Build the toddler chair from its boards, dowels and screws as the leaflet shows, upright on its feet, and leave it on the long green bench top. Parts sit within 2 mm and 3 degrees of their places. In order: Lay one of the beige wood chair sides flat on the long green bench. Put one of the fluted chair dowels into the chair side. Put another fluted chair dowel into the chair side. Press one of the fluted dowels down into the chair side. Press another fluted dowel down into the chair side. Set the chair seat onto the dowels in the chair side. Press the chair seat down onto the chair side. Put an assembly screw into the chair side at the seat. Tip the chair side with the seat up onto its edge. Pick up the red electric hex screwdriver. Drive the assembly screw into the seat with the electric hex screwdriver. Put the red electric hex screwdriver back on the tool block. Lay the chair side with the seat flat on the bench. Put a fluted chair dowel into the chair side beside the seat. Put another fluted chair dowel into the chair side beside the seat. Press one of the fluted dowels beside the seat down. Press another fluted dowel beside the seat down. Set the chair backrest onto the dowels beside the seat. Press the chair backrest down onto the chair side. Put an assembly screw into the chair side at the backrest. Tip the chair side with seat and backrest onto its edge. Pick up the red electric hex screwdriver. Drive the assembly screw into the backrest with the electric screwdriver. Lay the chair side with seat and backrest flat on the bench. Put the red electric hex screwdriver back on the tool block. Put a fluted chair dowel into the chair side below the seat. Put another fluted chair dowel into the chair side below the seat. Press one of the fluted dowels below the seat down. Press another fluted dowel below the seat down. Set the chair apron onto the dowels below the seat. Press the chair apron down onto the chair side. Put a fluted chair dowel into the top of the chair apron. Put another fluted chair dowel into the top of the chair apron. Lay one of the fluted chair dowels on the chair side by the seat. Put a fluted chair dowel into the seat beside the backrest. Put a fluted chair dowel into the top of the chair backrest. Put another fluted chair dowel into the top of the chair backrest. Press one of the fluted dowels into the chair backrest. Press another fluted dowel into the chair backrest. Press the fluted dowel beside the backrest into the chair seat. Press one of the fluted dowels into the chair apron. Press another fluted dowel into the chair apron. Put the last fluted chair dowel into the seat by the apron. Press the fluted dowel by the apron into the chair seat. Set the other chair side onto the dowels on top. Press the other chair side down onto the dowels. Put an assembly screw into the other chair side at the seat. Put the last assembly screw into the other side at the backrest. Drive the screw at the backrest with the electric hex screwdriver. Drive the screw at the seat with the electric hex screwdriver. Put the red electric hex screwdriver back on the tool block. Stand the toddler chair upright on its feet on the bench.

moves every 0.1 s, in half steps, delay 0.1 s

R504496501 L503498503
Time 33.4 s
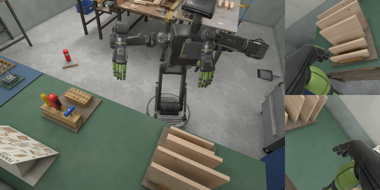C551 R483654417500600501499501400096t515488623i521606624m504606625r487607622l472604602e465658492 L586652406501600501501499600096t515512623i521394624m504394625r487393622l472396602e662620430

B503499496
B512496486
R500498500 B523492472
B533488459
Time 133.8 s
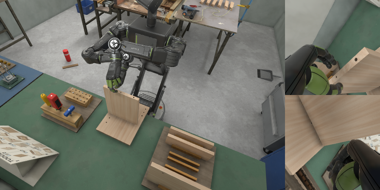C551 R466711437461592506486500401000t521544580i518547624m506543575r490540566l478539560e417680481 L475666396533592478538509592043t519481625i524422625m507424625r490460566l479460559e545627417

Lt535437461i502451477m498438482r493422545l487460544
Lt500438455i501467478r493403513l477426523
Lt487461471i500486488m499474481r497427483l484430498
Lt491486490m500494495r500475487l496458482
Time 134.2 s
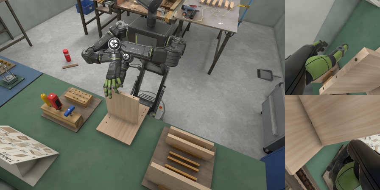C551 R466711437461592506486500401000t521544580i518547624m506543575r490540566l478539560e417680481 L475666396533592478538509592039t572414587i526363604m505359613r483388619l463422605e545627417

Lt500502502i497509508m500507505r500497497l501490493
Lt498515511i491538525m499547520r501522513l502503502
Lt487527513i491571527m500589500r504572510l506540515
Lt475538507i495580513m501586466r506592474l515572495
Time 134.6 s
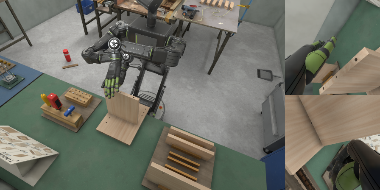C551 R466711437461592506486500401000t521544580i518547624m506543575r490540566l478539560e417680481 L475666396533592478538509592019t561404581i522372612m504368619r483368608l460383591e545627417

Lt467540494i500552501m502552453r505566452l515567467
Li501520497r502523455l504536460
Lt486516494m501503490r501503480l505507477
Lt494505498i500504499m501501494l503500491
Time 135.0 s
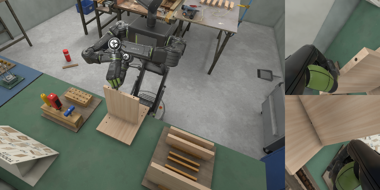C551 R466711437461592506486500401000t521544580i518547624m506543575r490540566l478539560e417680481 L475666396533592478538509592000t529449584i517447626m506456581r489459572l474461569e545627417

R498492499498498499500 L504498501502502501500t498503498i500504499m500500495
R477464488495490491500e456458530 L515496495503512508500t498502499i500503499m500500497l501500497
R453432477490480481500e427436563 L528494490505524515500
R445416471488474476500e422448587 L533492487506528517500
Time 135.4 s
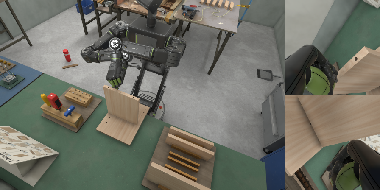C551 R464709436463593503489499401000t521544580i518547624m506543575r490540566l478539560e414677483 L476666395530593478541508591000t522456581i517451625m506457574r490460566l477461560e548628416

R443414471486474475500e437474591 L534494490506530517500
R441414470486474475500e453486585 L535494488506530517500
R441418470486474475500e462484578 L534494486506530517500
R444418469486476475500 L534494486506530517500
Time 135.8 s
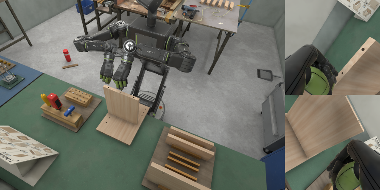C551 R452691429482598489508490401000t521544580i518547624m506543575r490540566l478539560e400669501 L482665392513596477559512580000t521456581i517452624m506457574r490460566l478461560e566631411

R447416466486476475500 L533494487505530519500
R468420455486476475500 L535494488508530518500
R494426446486476477500 L536496486508530518500e575530506
R535446439488480482500 L535496484506528517500
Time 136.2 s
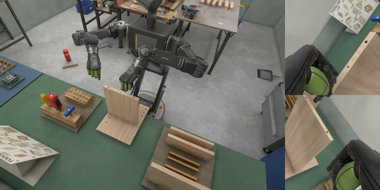C551 R443674420504597478523477405000t521544580i518547624m506543575r490540566l478539560e396665509 L488665390495598480574517565000t521456581i517452624m506457574r490460566l478461560e584639410

R567464434493488486500 L535496484506528517500
R588480436495492491500 L534496486506530517500
R585486444496494494500 L534496486505530519500
R554492468497496497500 L532498485505530519500
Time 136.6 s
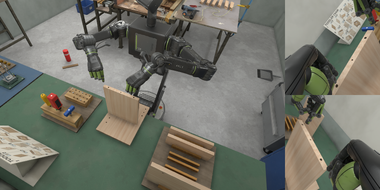C551 R455665406518595473530469410000t521544580i518547624m506543575r490540566l478539560e402665495 L494664386479597488584524549000t521456581i517452624m506457574r490460566l478461560e598645413

R518496492 L529498488506526517500
L516498493504516510500
R498498506
hold
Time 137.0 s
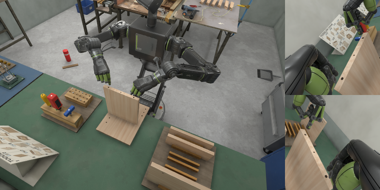C551 R462664401520594472531467411000t521544580i518547624m506543575r490540566l478539560e406664489 L500664383466594497588533534000t521456581i517452624m506457574r490460566l478461560e605652415

hold
hold
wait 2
R499498504 L499498504
hold
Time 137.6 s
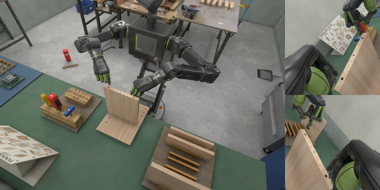C551 R462664401520594472531467411000t521544580i518547624m506543575r490540566l478539560e406665489 L499664383466594497588533534000t521456581i517452624m506457574r490460566l478461560e605652415

hold
hold
R493514501 L499516504
R487528501 L499532504
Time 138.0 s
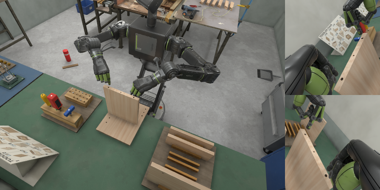C551 R462664401520594472531467411000t521544580i518547624m506543575r490540566l478539560e406665489 L499664384466594497588533534000t521456581i517452624m506457574r490460566l478461560e605652415

R489528500 L499532504
R495520502 L499520504
R501516503 L499516502
R501516503 L501516503
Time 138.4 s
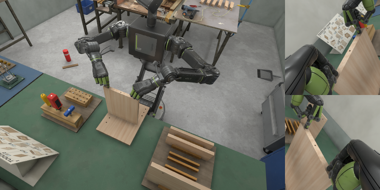C551 R460670401520594472531467411000t521544580i518548625m506543575r490540566l478539560e405668491 L499670384465594497588534534000t521456581i517453624m506457574r490460566l478461560e606654415

R501524503 L499524502
R500530500i499500500 L498530499
R501534498 L498534499
R501538498 L500540500
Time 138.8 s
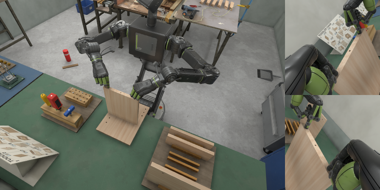C551 R460671401520593470531465412000t521544580i517549625m506543575r490540566l478539560e405669492 L499671384464593496587535534000t521456581i517452625m506457574r490460566l478461560e606655415

R501544498 L498544499
R501548496 L498548499
R501546496i500497499 L496546499
R502544494 Li500503499
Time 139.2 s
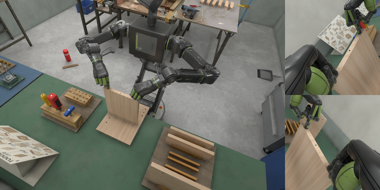C551 R460672402520593469531464412000t521544580i517550625m506543575r490540566l478539560e405671493 L499672384463593495587536534000t521456581i517450625m506457574r490460566l478461560e607657416

Li501503499
Ri501495499 Li501504499
hold
R500546496 L492546499
R496552499 L489550500e494504498
R494554500i500497499 L488554502
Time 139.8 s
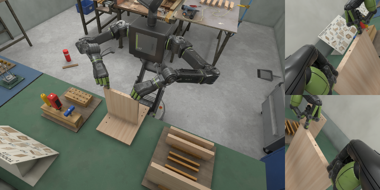C551 R459672402520593468531463412000t521544580i517549625m506543575r490540566l478539560e405671493 L499672384463593495587537534000t521456581i517452625m506457574r490460566l478461560e607657416

R492556499 L488554504
R498556495 L496556500506502491500i500501500
R495504491502500501500i501495498 L494502493501500498500
Ri501494498 L492502493
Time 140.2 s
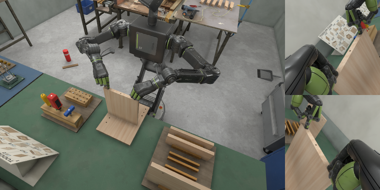C551 R459673402520592467531462413000t521544580i517551625m506543575r490540566l478539560e404672494 L499673384462592494586538534000t521456581i517452625m506457574r490460566l478461560e607656416

R494504493501500498500i501495498
Ri500497499 Li500499500
R500506506i500501500
R498512506 L500510504
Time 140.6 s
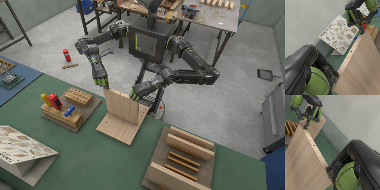C551 R459672401521592468531462413000t521543580i518544623m506543575r490540566l478539560e404671494 L498673383462592494586537534000t521456581i518454624m506457574r490460566l478461560e607656416

R496524505506500502500i500498499 L498522506503500497500
R495538507509502504500i500498499 L494536510505502493500i500499501
R495552507511502504500i500499499 L493550512506502491500i500500501
R496560505512500503500 L491558512506502490500
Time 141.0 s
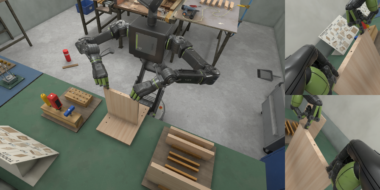C551 R459673402520592468531463412000t521543580i517546624m506543575r490540566l478539560e404671495 L498673384462592494586537534000t521456581i517452624m506457574r490460566l478461560e607656416

R501562498i500499499 L495560507i500501500
R492504493501500498500i500499499 L490502492500500500500
hold
Li501504499
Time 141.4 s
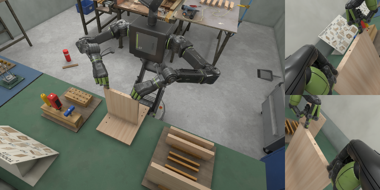C551 R458673402520592468530463412000t521544580i517548625m506543575r490540566l478539560e404672495 L499673384462592494586537534000t521456581i517449625m506457574r490460566l478461560e607657416

Ri500500499 L500504504
Ri499504501
Ri499505501 Li499499500
R502496501i499506501 L500492504
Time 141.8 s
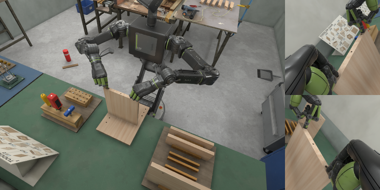C551 R458673401520592467530462412000t521543580i518545623m506543575r490540566l478539560e404672495 L498673383462592494586538534000t521456581i518453624m506457574r490460566l478461560e607657416

R508474501i499504501 L505462509i500499500
R514460502i499504501 L507430509
R512468503i499503501 L505414509500500500500t500499500i500498501
R505488504i500502501 L501428507e485466494
